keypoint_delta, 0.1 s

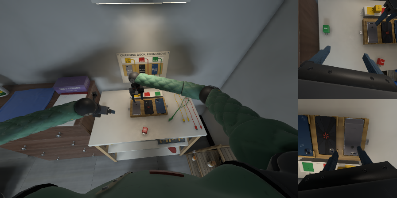R -91 706 579, 5 99 -15, -93 -1 -37, 59. L -287 609 399, 7 88 47, 99 0 -16, 102. Base. Head -6 50. Camera 1610, 0 77 64, 100 0 0

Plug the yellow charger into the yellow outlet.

R509501501478503542504503513 L500500500 B500500500
